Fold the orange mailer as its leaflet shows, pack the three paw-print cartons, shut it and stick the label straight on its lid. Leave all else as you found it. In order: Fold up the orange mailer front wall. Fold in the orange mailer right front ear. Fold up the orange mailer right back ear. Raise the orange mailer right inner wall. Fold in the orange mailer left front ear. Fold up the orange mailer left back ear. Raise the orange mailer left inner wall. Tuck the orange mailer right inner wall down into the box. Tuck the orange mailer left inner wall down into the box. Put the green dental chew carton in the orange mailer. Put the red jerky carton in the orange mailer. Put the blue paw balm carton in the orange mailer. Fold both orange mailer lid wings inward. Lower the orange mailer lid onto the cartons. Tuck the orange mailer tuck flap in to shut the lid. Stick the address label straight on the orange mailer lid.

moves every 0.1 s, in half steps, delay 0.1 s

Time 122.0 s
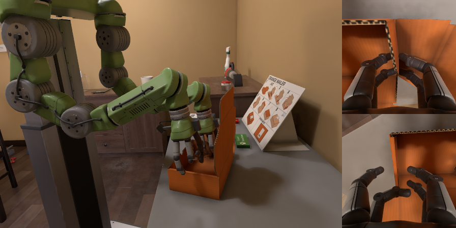C516 R512585407516599493542500591059t518451648i518526647m482527647r482507628e429547416 L536604460518598492543500590006t519506643i518484647m482488640r482504639e457556500

R518506559510500520500t500497499 L502468499505498509500m500504498
R505550528t500500499 L498464501504498507500r500496497
R498586507t500506499 L498460499502498506500
R494594500502500499500t500512500 L496460499502500506500m500505498
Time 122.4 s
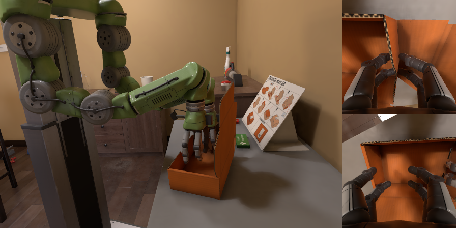C516 R516587420500600499542501591069t518443647i518528646m482528646r482473647e440540419 L536598460513599495542499591006t519506643i518484647m482488640r482504639e461553497

R496582499t500516500 L498458501500500506500
R498564501t500514500 L497456503498500507500
R500548500t500512500 L498450507494500508500
R498540499t500512500 L496444507490502509500
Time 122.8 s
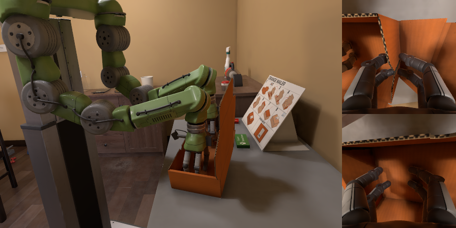C516 R516604421499600500542500591052t518460647i518527646m482527646r482472647e439548419 L536589460509599495541501591006t519506643i518484647m482488640r482504638e464549496

R496532499t500505499i500491498m500491498r500509498 L494442510486502510500t500502500i500499500m500502500r500499501
R496522499t500515496i500476492m500476492r500524492 L492440510484502510500t500507502i500497500m500495504r500507506
R496524499e498510499 L494446510486502510500t500509502i500498499m500493505r500510507e508456512
Rt500498502i500508503m500509503r500495502 L498470507491500506500t500507502m500494505r500511506
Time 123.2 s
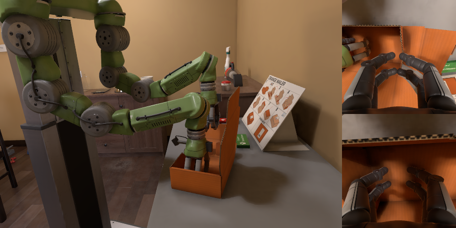C516 R516608420500600499542501591033t518471645i518520644m482519644r482477645e439549419 L534577461502599485542512590009t519509644i518484647m482489641r482504639e466542498

R496520501t500499503 L501490502t500504502r500508504
Rr500482505 Lm500500502r500505502
Ri500512502m500512502r500490502
Rt500500502i500511502m500511502r500492502 Lt499501500i500501500
